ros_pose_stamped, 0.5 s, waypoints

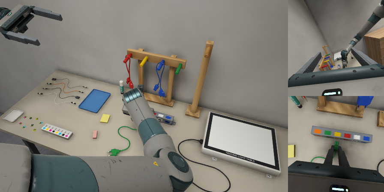R 692 -232 818, 38 3 -93, 6 -100 -1, 18. L 603 102 1263, 7 -100 -7, -96 -5 -26, 128. Camera 114 -499 1571, 67 30 -67, 41 -91 0
right_pose: {position: {x: 0.6916, y: -0.2317, z: 0.8181}, orientation: {x: -0.981, y: -0.030, z: -0.192, w: 0.011}}
right_gripper: {position: 0.0179}
left_pose: {position: {x: 0.6027, y: 0.1015, z: 1.2630}, orientation: {x: 0.464, y: -0.566, z: 0.555, w: 0.396}}
left_gripper: {position: 0.1280}

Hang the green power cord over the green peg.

right_pose: {position: {x: 0.6909, y: -0.2324, z: 0.8184}, orientation: {x: -0.981, y: -0.035, z: -0.192, w: 0.007}}
right_gripper: {position: 0.0319}
left_pose: {position: {x: 0.6014, y: 0.1015, z: 1.2633}, orientation: {x: 0.464, y: -0.566, z: 0.555, w: 0.396}}
